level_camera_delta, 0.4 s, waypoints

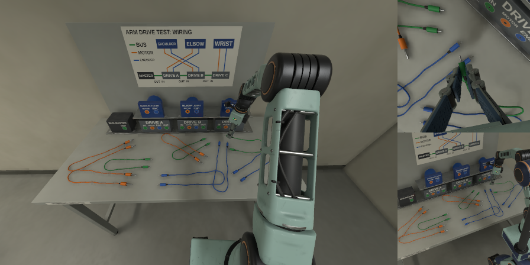R 185 560 597, -11 99 9, 55 -1 83, 11. Base. Camera 664, 0 67 74, 100 0 0

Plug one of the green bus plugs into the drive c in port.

R460516534512583505489
